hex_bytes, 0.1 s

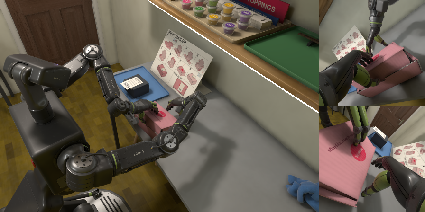R 85 916 912, -9 99 5, -61 -9 79, 95, tips 15 -8 124, 22 102 125, 4 102 125, -13 103 122, -27 100 105. L -46 871 856, 26 94 21, -74 33 -58, 61, tips 15 -10 125, 21 -86 125, 4 -87 125, -13 -81 122, -28 -81 109. Base. Camera 1775, 0 68 73, 100 0 0

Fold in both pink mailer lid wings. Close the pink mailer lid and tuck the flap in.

7E08047DA8008008000268008008008008008008008008008008008008008008007F78317F379A7FE8055C4800800800800800800800800800800800800800800800800800800
